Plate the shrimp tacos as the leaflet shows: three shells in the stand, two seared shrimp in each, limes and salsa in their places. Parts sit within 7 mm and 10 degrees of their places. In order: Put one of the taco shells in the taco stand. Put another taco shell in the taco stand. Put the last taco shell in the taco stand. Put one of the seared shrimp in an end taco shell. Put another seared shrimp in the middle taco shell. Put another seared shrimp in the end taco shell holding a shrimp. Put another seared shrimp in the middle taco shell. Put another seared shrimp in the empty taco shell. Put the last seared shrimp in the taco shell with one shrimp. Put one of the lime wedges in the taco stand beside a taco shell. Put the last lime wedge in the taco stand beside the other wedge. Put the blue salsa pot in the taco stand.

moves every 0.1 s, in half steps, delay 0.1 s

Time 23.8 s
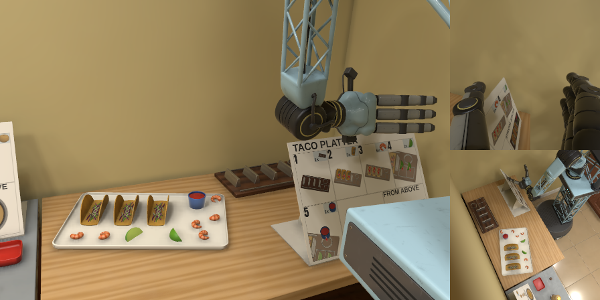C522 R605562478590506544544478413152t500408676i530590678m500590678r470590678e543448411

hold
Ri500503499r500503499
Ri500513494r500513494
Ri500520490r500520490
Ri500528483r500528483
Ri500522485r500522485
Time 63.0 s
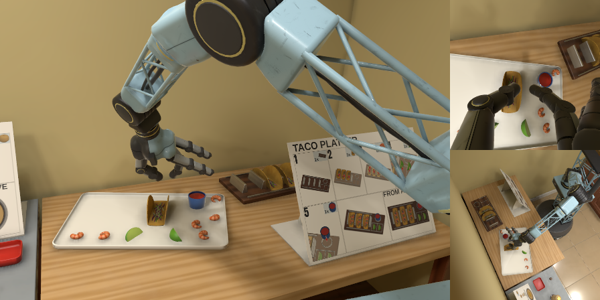C522 R461619499516587547598480504017t500479676i530624657m500519679r470625657e507505382

R450522470495502497500
R478518486
R493510496
R498504499500500500500
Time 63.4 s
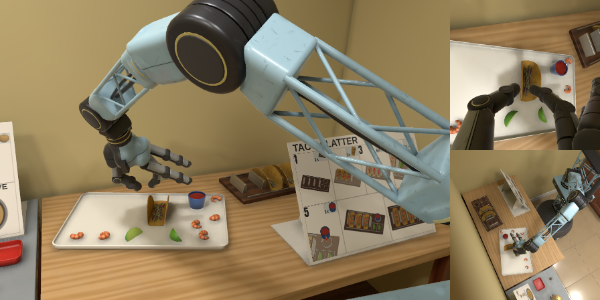C522 R450623492520588543597478502017t500479676i530624657m500519679r470625657e502512381

hold
hold
hold
hold
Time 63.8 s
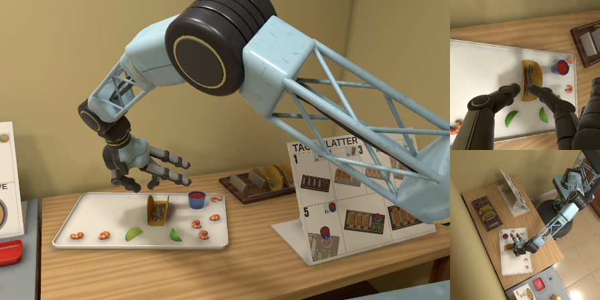C522 R450624492520588543597478502017t500479676i530624657m500519679r470625657e502513381

hold
R504508505
R506520510500498500500
R509538518500496500500
R508548520
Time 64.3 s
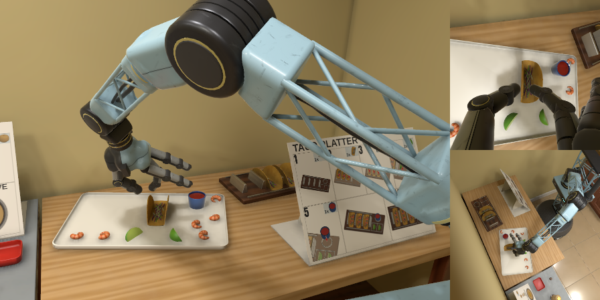C522 R451626494519588543597478502017t500479676i530624657m500519679r470625657e501514382

R507546517
R505534512502498501500
R503522508
R503516504
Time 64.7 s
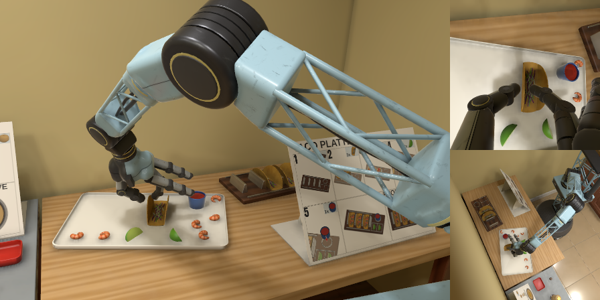C522 R452634497518588544597478504017t500479676i530624657m500519679r470625657e500518385

R499510502
hold
hold
Rt500502500m500497500
R502500501t500506500m500494500
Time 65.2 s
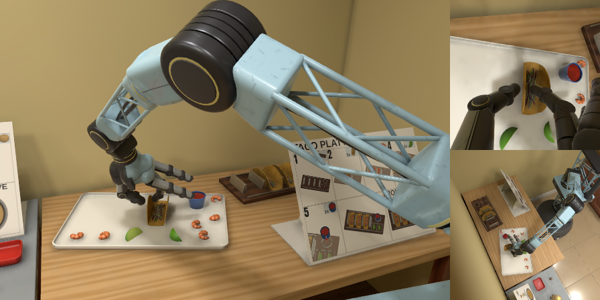C522 R452636497518588544597478504017t500479676i530624657m500519679r470625657e499520385

hold
Rt500506500m500494500
Rt500506500m500494500
Rt500506500m500494500
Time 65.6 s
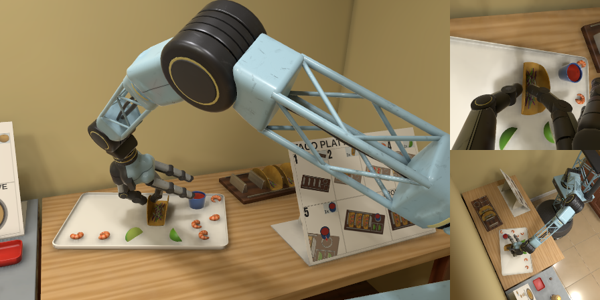C522 R452636497518588544597478504006t500484676i530624657m500513679r470625657e499520385

Rt500506500
Rt500502499i500499501m500495498r500498501
Rt500502498i500494505m500494497r500495504
Ri500493506r500493506
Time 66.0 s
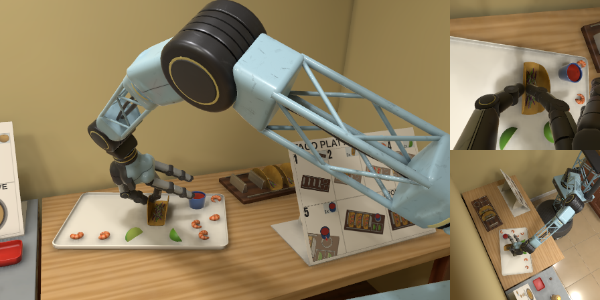C522 R452636497518588544597478504000t500487677i530624658m500510679r470623658e499520385

Ri500492506r500494505
Ri500493506m500496498r500493506
R500498500i500494505r500494505
hold
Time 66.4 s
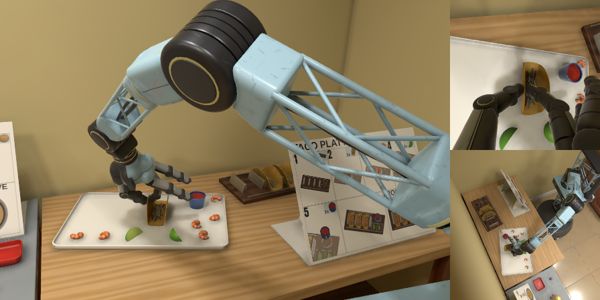C522 R452636497518588544597478504000t500487676i530616665m500509678r470616664e499520385

R500494500i500501499r500499501
R500492500r500501499
R500484500i500502498r500503498
R502472501i500499500
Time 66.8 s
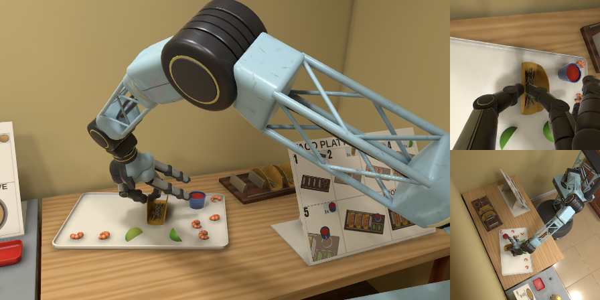C522 R452635497518588544597478504000t500487676i530615665m500510678r470614666e500519385

R509450505498498499500i500497502
R523426512498496499500i500496502
R547416527500490500500
R573428542501484498500
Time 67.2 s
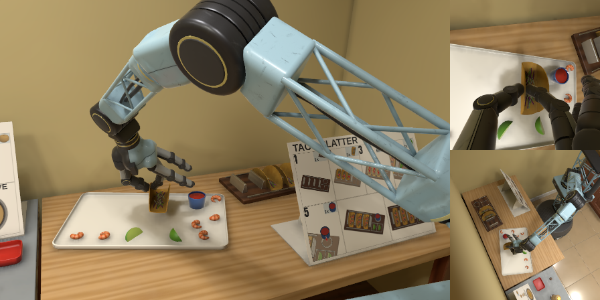C522 R454624499518588544597478506000t500487676i530611667m500510678r470615665e503514385

R594450553499482497500
R604472561499482497500
R607486563499482497500
R609494564501482498500
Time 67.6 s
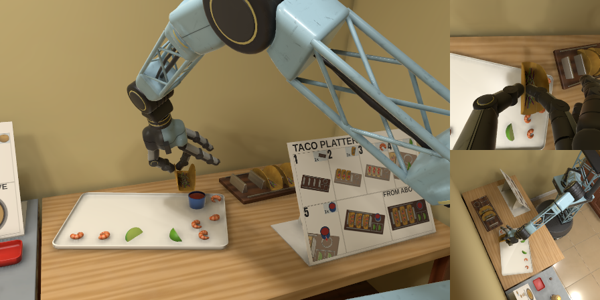C522 R475615511513588546595476520000t500487676i530610667m500510678r470615665e516498391

R609498564501482498500e565458552
R610500562501480498500
R610500562501480498500
R610502562501480498500
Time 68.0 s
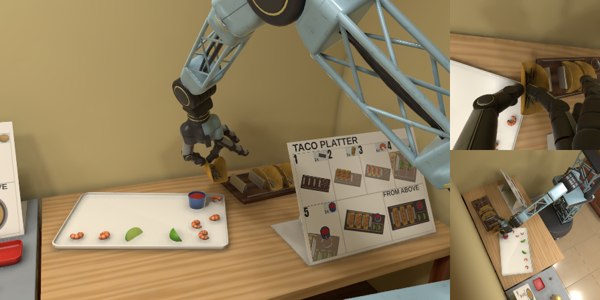C522 R494615522508587548592474531000t500487676i530610667m500510678r470615665e526492399

R604504561500484500500
R598508558500486500500
R580512546500490500500
R554514530
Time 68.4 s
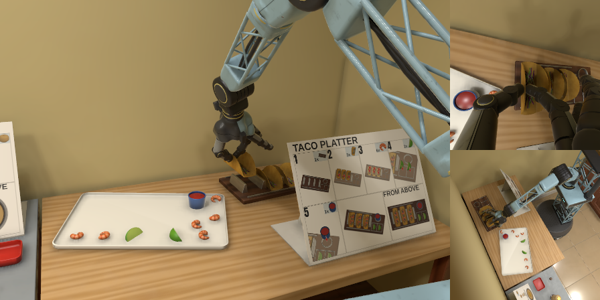C522 R514616534504587549587473541000t500487676i530610667m500510678r470615665e540488410

R527512517
R510508507
hold
hold
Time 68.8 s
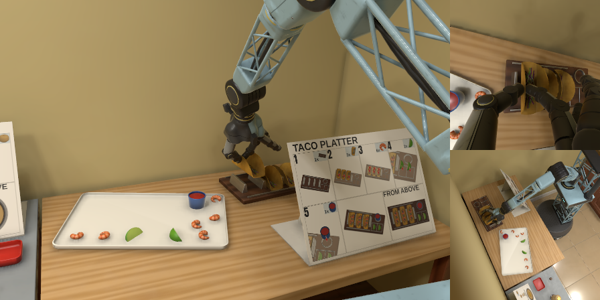C522 R520618538503587549587474542000t500487676i530610667m500510678r470615665e544488415

hold
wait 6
R502512501
R504526502497504501500
R504546502
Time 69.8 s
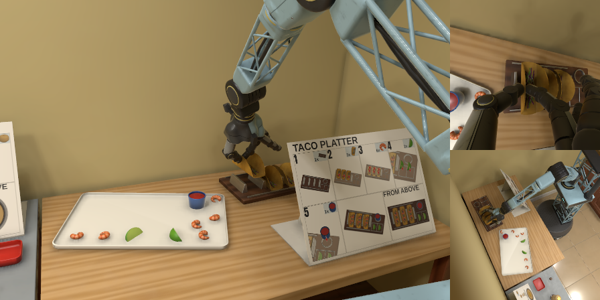C522 R520619538503587549587474542000t500487676i530610667m500510678r470615665e544488415

R503554504498504499500
R502550501
R500536500
R501524498
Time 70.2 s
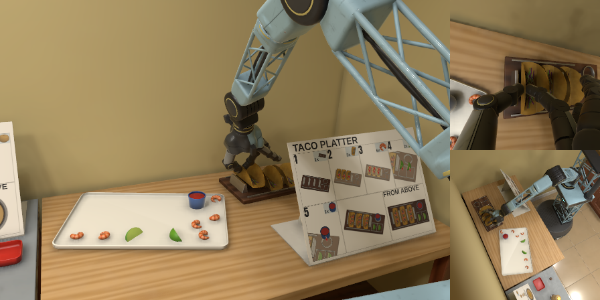C522 R520629538504588547588474540000t500487676i530610667m500510678r470615665e540495419

R501516498t500502499m500496498
R500510500t500501500m500499500r500501500
Rt500499500m500501500r500501500
hold
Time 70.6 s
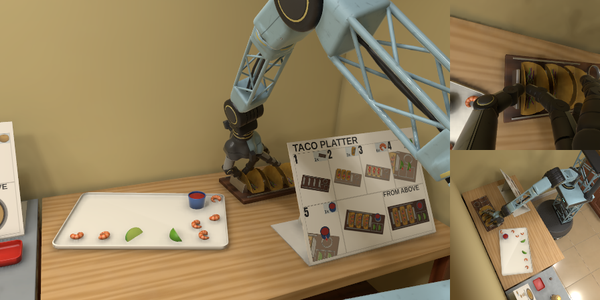C522 R520632538504588548588474540000t500487675i530610667m500510679r470615665e540496420

Rt500498500m500501499
Rt500497500r500499501
Rt500495501m500503500
Rt500491501i500505497m500507500r500503498
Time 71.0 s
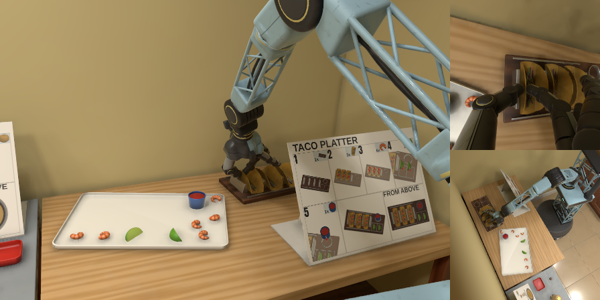C522 R520632538504588548588474540003t500486675i530610667m500512678r470615665e540496420

Rt500489501i500509494m500506500r500506495
Rt500489501i500510493r500506495
Rt500490502i500509493m500501500
Ri500506495r500505496
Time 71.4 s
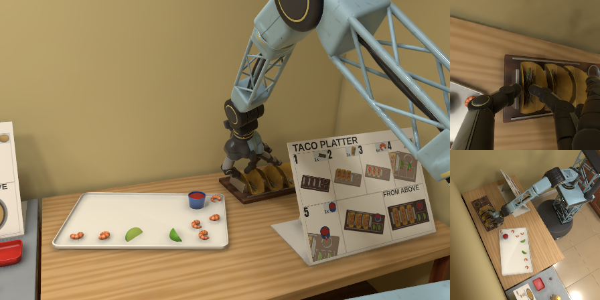C522 R520632538504588548588474540016t500479675i530619662m500518678r470619662e540496420

Rt500501501i500504497r500505496
Rt500505500r500504496
Ri500501499
Rr500503497
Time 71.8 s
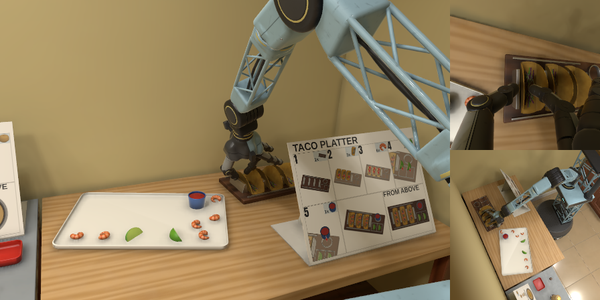C522 R520632538504588548588474540017t500478676i530625657m500518678r470622659e540496420

R501490498r500503497
R501474498i500503497
R497456492501502503500t500497500m500503500
R493442478501504503500t500493500m500507500
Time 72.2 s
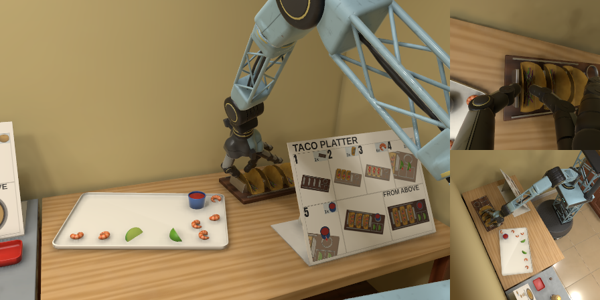C522 R520629538504588548588474540015t500480676i530621660m500518678r470621661e540495419

R484446458503512506500t500490500i500505496m500510500r500503497e499460450
R474464437507524513500e479466433
R470482423509532518500i500502498
R464490409508540524500r500503497
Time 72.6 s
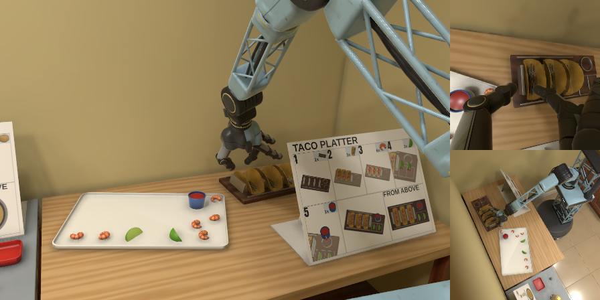C522 R517620529504587550593479529033t500471676i530625657m500527678r470619662e540487410

R461492398504544531500
R458496390492548532500r500503497
R458498390479546532500r500503497
R456500394469546529500r500503497
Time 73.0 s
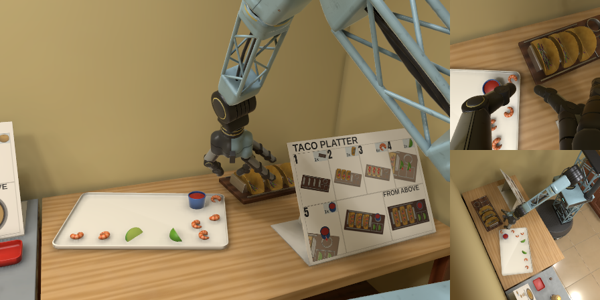C522 R508619505500588547600503495035t500470676i530625657m500528678r470617664e534481391

R458502395464544526500
R457506396459544519500r500505496e521484499
R458514399451542513500e508500515
R461526410450540505500e488518523
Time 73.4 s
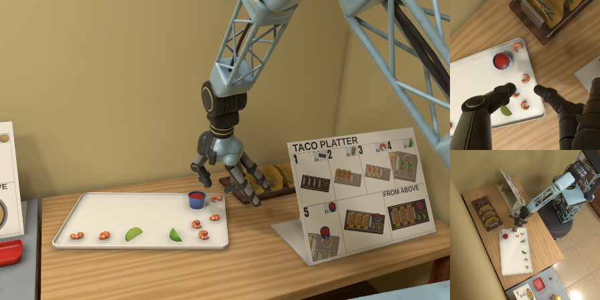C522 R500620486497596527593512466035t500470676i530625657m500528678r470617664e537477388

R464540418454534501500r500505496
R474544441470522498500r500505496
R486540470483510498500
R497528489
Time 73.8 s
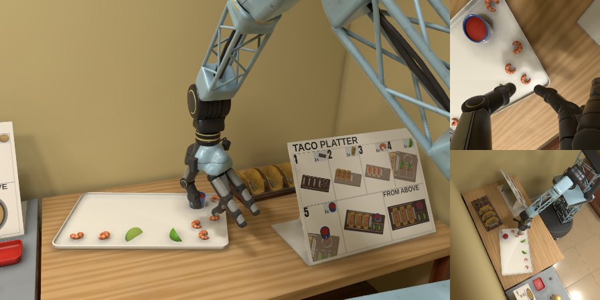C522 R494628471500600501583501445035t500470676i530625657m500528678r470623658e532483391

R499514497497500501500
R500504500r500502498
hold
hold
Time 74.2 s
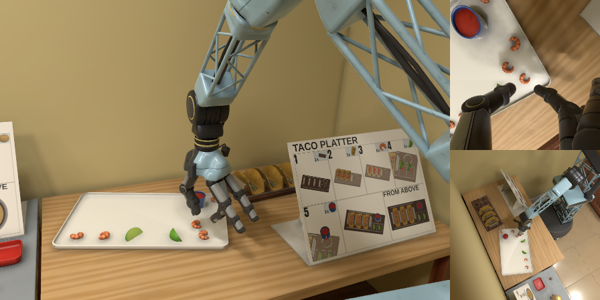C522 R494630470500600500583500444035t500470676i530625657m500528678r470623659e531483392

hold
Rr500503497
R500502500500502500500
R500514500500506500500
R498528499500510500500
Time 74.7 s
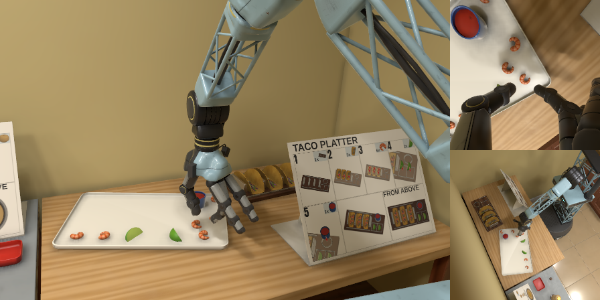C522 R494631471500600500583500444035t500470676i530625657m500528678r470622659e531484393

R499546497500512500500
R498552499500512500500
R500544500500508500500
R500532500
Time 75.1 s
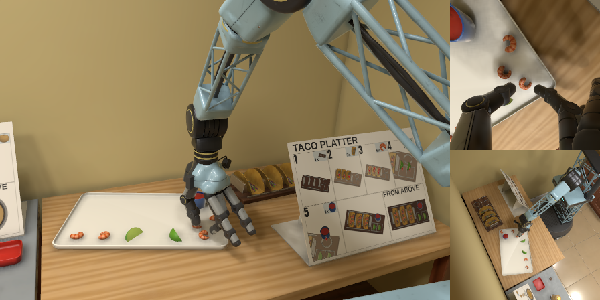C522 R493640470500600500578500437035t500470676i530625657m500528678r470622659e527488395

R503520499500502500500
R503516499
hold
hold
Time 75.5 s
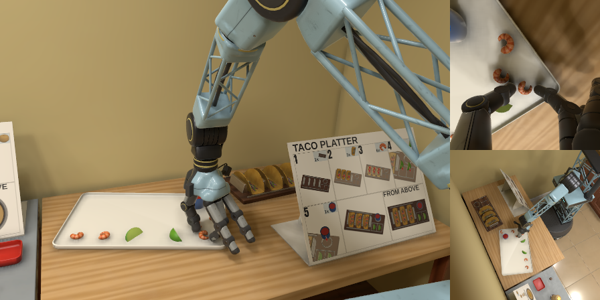C522 R494643470500600500577500436035t500470676i530625657m500528678r470622659e525491397

hold
Rt500503500m500497500r500502498
Rt500506500m500493500
R500504500t500510500m500490500
Rt500502499m500497499
Rt500505499i500496503m500493498r500501499
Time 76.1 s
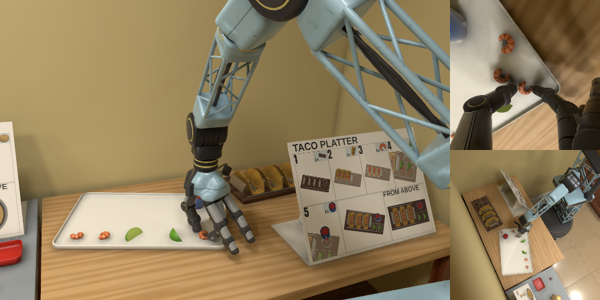C522 R493643470500600500577500436023t500475676i530625657m500522678r470621660e525491397

Rt500505498i500493506m500493497r500497502
Ri500493506r500495504
Ri500492506r500496503
Ri500492506m500496499r500499501
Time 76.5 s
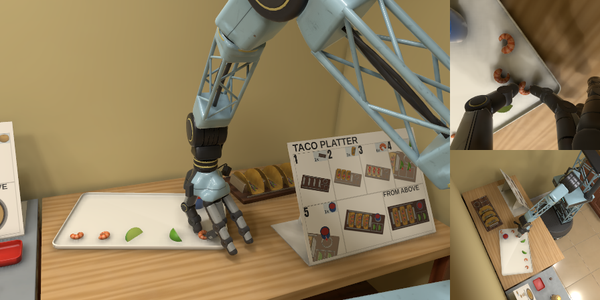C522 R493644470500600500577500436020t500476675i530618663m500519677r470614666e525491397

Ri500492506
Ri500492505r500501499
hold
R503500499
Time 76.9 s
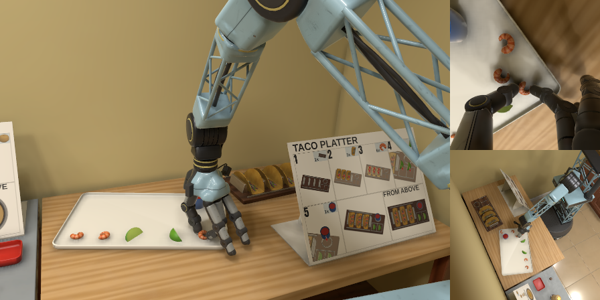C522 R493644470500600500577500436020t500476675i530610669m500519677r470613667e525491397

Ri500497502r500497502
R502496501
R500492500r500496503
R499480502m500495499
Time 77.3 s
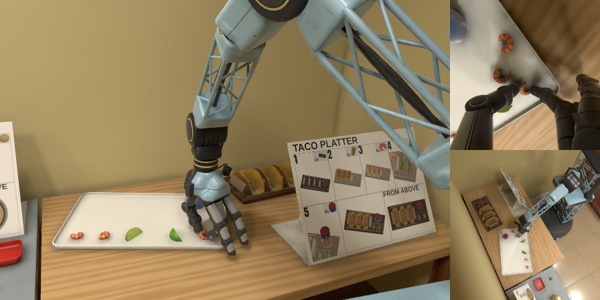C522 R494643470500600500577500436019t500477675i530605671m500519677r470611668e526491397

R499464502t500504499i500498501m500493498r500497501
R500438518506502505500i500496502r500498501
R500418538512504511500t500504499i500495502r500497502
R511416565522508518500i500495502r500493504
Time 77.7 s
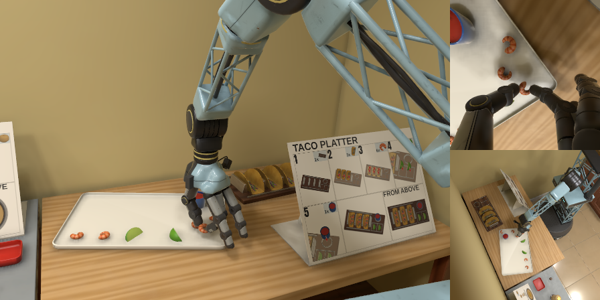C522 R493634473498600503577503436018t500478675i530602673m500519677r470607670e530485393

R526430588530512525500i500495502r500494503
R543456599535516527500i500496502r500497502
R554474605536516526500r500497501
R565490604532516521500e558486544
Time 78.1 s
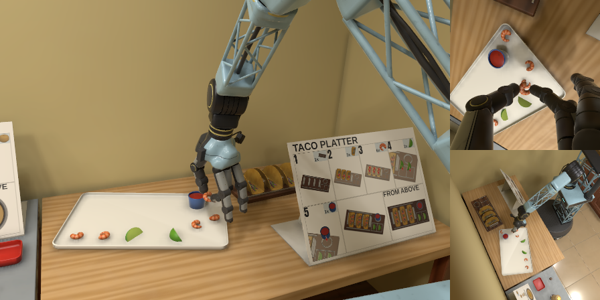C522 R497622488485597520570525433018t500478675i530597675m500519677r470602673e540478394

R574496604522516514500e551498554
R583500600512518506500m500492497r500496501
R589500598505518503500
R591502593500518500500
